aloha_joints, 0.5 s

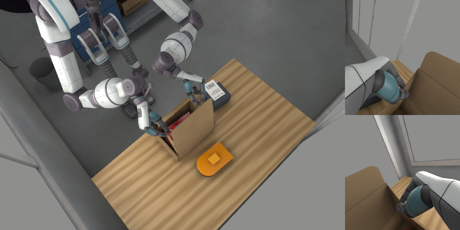R joints 34 22 -24 124 -17 -86 106, 721 -179 226, 72 30 -63, 43 -90 6, 0, tips 26 48 153, 25 70 155, 9 56 79. L joints 53 25 -53 119 -15 -97 127, 726 45 227, 71 -33 -62, -47 -88 -6, 0, tips 25 -46 153, 24 -69 155, 9 -56 79. Torso joints 517. Base. Camera 1055 -359 1287, -32 23 -92, 68 73 -5
[0.932, 0.443, -0.922, 2.070, -0.259, -1.690, 2.216, 0.00, 0.025, -0.046, 0.153, 0.024, -0.069, 0.155, 0.009, -0.056, 0.079, 0.600, 0.383, -0.425, 2.159, -0.298, -1.494, 1.849, 0.00, 0.026, 0.048, 0.153, 0.025, 0.070, 0.155, 0.009, 0.056, 0.079, 0.517, 0.000, 0.000, 0.000]

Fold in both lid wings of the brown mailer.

[0.811, 0.512, -1.026, 2.091, -0.531, -1.535, 2.406, 0.00, 0.021, -0.064, 0.147, 0.028, -0.049, 0.148, 0.009, -0.056, 0.078, 0.398, 0.420, -0.444, 2.171, -0.529, -1.199, 2.050, 0.00, 0.020, 0.064, 0.147, 0.028, 0.051, 0.148, 0.009, 0.056, 0.079, 0.517, 0.000, 0.000, 0.000]
